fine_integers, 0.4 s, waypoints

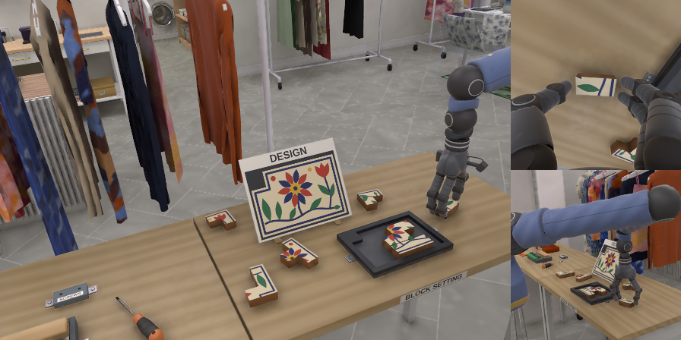R 541 -422 37, 0 0 -100, 1 100 0, 83, tips 0 -53 176, 15 52 178, -15 52 178. Base. Camera 103 671 764, 67 -57 -48, -67 -73 -8
54072,-42151,3707,-232,-31370,30,8277,0,-5346,17641,1517,5171,17783,-1517,5190,17802,0,0,0

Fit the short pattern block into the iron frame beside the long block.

54041,-42167,3098,-90,-31441,32,8281,0,-5372,17642,1517,5205,17785,-1517,5225,17804,3,4,0
